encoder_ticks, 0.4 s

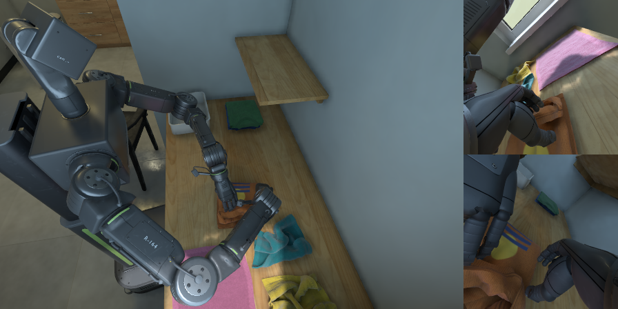R joints 57 55 -70 93 93 -51 -36, 526 -208 70, 0 0 -100, 45 90 0, 45, tips 12 10 104, 18 68 105, 4 68 105, -11 69 102, -23 70 92. L joints 62 5 -86 93 58 -56 6, 394 -181 70, 0 0 -100, -16 99 0, 45, tips 13 -11 105, 17 -68 105, 3 -68 105, -10 -69 102, -23 -70 92. Torso joints 712. Base. Camera 288 -561 864, 21 59 -78, 95 -32 2
2699,2674,1247,3105,3101,1465,1635,45,12,10,104,18,68,105,4,68,105,-11,69,102,-23,70,92,2751,2104,1073,3102,2711,1416,2116,45,13,-11,105,17,-68,105,3,-68,105,-10,-69,102,-23,-70,92,712,0,0,2048

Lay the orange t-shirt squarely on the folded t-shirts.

2707,2607,1227,3105,3012,1485,1753,45,12,10,104,18,69,106,4,68,105,-11,69,102,-23,70,92,2746,2210,1081,3158,2771,1435,2021,45,13,-11,105,17,-68,105,4,-68,105,-10,-69,102,-24,-70,92,712,0,0,2048
